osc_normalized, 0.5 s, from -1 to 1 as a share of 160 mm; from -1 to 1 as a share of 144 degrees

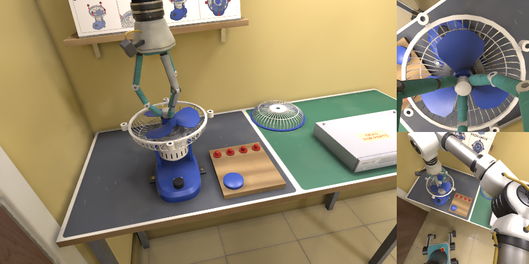R 620 -141 193, 0 -1 -100, 100 3 0, 19, tips 0 -16 199, 14 8 199, -14 8 199. Base. Camera 182 62 454, 69 -45 -57, -59 -80 -8

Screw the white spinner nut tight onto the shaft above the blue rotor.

[0.000, 0.000, 0.000, -0.002, -0.001, -0.389, 0.95, 0.000, -0.043, 0.019, 0.046, 0.034, 0.029, -0.047, 0.025, 0.028, 0.000, 0.000, 0.000]
